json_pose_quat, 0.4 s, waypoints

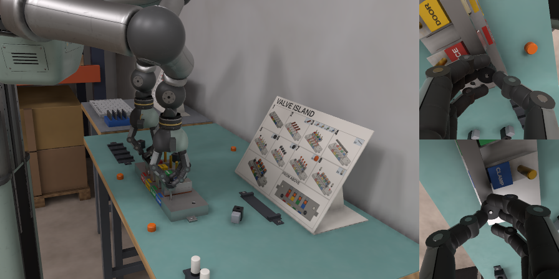R 393 -147 97, 0 0 -100, 99 13 0, 13, tips 0 -11 142, 23 6 144, 0 20 147, -23 8 144. L 311 72 95, 0 0 -100, -99 14 0, 18, tips 0 14 143, 23 -8 144, 0 -22 148, -23 -7 143. Base. Camera 399 -1098 534, 10 94 -32, 100 -9 4
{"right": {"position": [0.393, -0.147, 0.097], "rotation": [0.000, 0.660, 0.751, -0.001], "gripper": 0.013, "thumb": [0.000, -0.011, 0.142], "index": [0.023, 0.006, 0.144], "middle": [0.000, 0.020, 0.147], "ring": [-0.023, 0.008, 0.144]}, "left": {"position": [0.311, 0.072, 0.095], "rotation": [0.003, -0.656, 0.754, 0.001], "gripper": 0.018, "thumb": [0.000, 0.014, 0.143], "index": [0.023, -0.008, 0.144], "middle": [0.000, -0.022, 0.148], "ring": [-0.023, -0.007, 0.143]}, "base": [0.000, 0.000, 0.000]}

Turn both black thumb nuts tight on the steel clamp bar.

{"right": {"position": [0.394, -0.145, 0.093], "rotation": [0.000, 0.662, 0.750, 0.000], "gripper": 0.000, "thumb": [0.000, -0.008, 0.141], "index": [0.023, 0.009, 0.145], "middle": [0.000, 0.013, 0.145], "ring": [-0.023, 0.011, 0.145]}, "left": {"position": [0.312, 0.073, 0.093], "rotation": [0.004, -0.655, 0.756, 0.001], "gripper": 0.000, "thumb": [0.000, 0.010, 0.142], "index": [0.023, -0.012, 0.145], "middle": [0.000, -0.013, 0.145], "ring": [-0.023, -0.011, 0.145]}, "base": [0.000, 0.000, -0.001]}
